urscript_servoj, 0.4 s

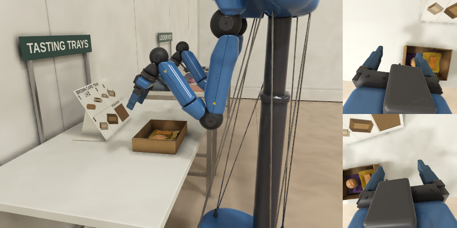R joints 11 8 137 8 -116 -9, 486 -263 251, 50 4 -87, 7 -100 0, 94. L joints 8 2 145 5 -116 -5, 444 248 247, 51 -1 -86, -1 -100 0, 90. Torso joints 713. Base. Camera -43 1291 531, 29 -91 -28, -96 -29 -2
servoj([0.1852, 0.1480, 2.3917, 0.1424, -2.0271, -0.1605]) # right
rq_move(1) # right
servoj([0.1354, 0.0294, 2.5301, 0.0834, -2.0314, -0.0867]) # left
rq_move(11) # left
set_torso([0.713])
set_base([0.000, 0.000, 0.0000])

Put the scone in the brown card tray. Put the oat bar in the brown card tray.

servoj([0.1847, 0.1352, 2.3844, 0.1406, -2.0078, -0.1634]) # right
servoj([0.1388, 0.0165, 2.5215, 0.0843, -2.0125, -0.0910]) # left
set_torso([0.727])
